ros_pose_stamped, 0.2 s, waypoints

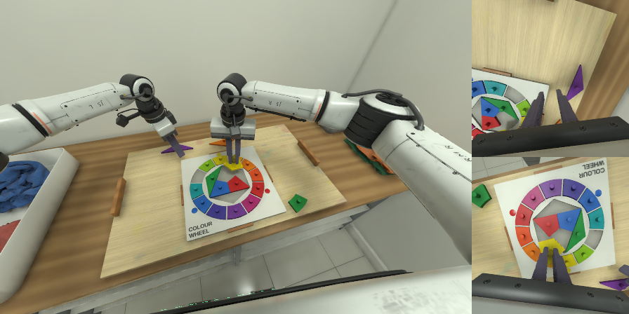R 522 -56 86, -1 0 -100, 22 98 0, 12. L 603 150 81, 8 -13 -99, 87 50 0, 32. Base. Camera 148 -11 519, 66 -9 -74, -14 -99 0
right_pose: {position: {x: 0.5215, y: -0.0562, z: 0.0861}, orientation: {x: -0.110, y: -0.994, z: 0.001, w: 0.003}}
right_gripper: {position: 0.0122}
left_pose: {position: {x: 0.6026, y: 0.1498, z: 0.0809}, orientation: {x: 0.498, y: 0.864, z: -0.038, w: 0.066}}
left_gripper: {position: 0.0320}
base: {forward: 0.0000, left: 0.0000, turn_left: 0.000}

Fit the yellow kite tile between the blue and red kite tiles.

right_pose: {position: {x: 0.5083, y: -0.0333, z: 0.0821}, orientation: {x: 0.032, y: -0.999, z: 0.001, w: 0.003}}
right_gripper: {position: 0.0000}
left_pose: {position: {x: 0.6315, y: 0.1606, z: 0.0791}, orientation: {x: 0.328, y: 0.941, z: -0.028, w: 0.082}}
